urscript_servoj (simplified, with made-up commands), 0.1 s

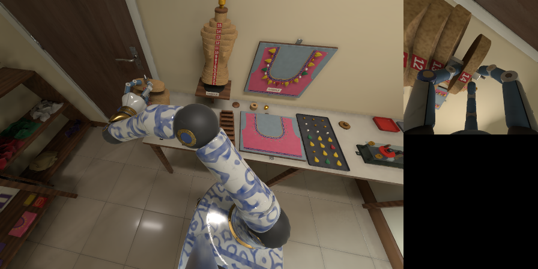R joints -63 45 28 83 -114 88 122, 389 573 358, 99 17 -1, 1 1 100, 36, tips 0 -29 146, 21 13 146, -20 14 146. Torso joints 493. Base. Camera 5 174 743, 50 18 -84, 33 -94 0
servoj([-1.1056, 0.7882, 0.4878, 1.4559, -1.9944, 1.5283, 2.1364])
rq_move(190)
set_thumb([0.000, -0.029, 0.146])
set_index([0.021, 0.013, 0.146])
set_middle([-0.020, 0.014, 0.146])
set_torso([0.493])
set_base([0.000, 0.000, 0.0000])

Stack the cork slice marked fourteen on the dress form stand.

servoj([-1.1086, 0.7922, 0.4839, 1.4534, -1.9970, 1.5320, 2.1335])
rq_move(186)
set_index([0.023, 0.013, 0.147])
set_middle([-0.023, 0.013, 0.147])
set_base([0.000, 0.000, 0.0001])
